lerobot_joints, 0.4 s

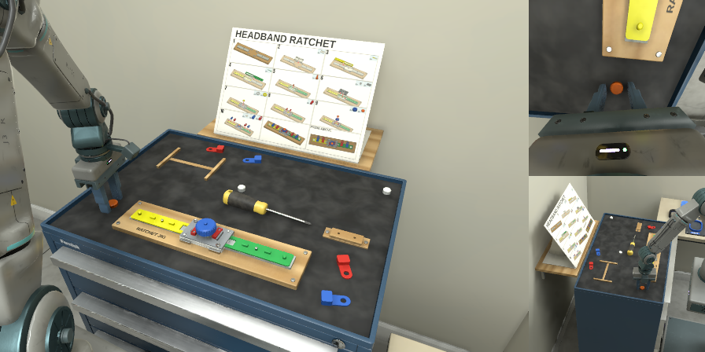R joints -31 20 2 121 -2 39 111, 414 223 12, 1 0 -100, -98 -22 -1, 38. Torso joints 551. Base. Camera -39 -368 538, 74 35 -57, 43 -90 0
{"j1.pos": -30.8, "j2.pos": 20.4, "j3.pos": 1.8, "j4.pos": 120.7, "j5.pos": -1.7, "j6.pos": 38.6, "j7.pos": 111.1, "grip.pos": 35, "t1.pos": 550.7, "forward.pos": 0.0, "left.pos": 0.0, "turn_left.pos": 0.0}

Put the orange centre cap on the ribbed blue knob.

{"j1.pos": -30.7, "j2.pos": 20.9, "j3.pos": 1.9, "j4.pos": 120.6, "j5.pos": -1.5, "j6.pos": 38.3, "j7.pos": 110.9, "grip.pos": 0, "t1.pos": 550.4, "forward.pos": 0.0, "left.pos": 0.0, "turn_left.pos": 0.0}
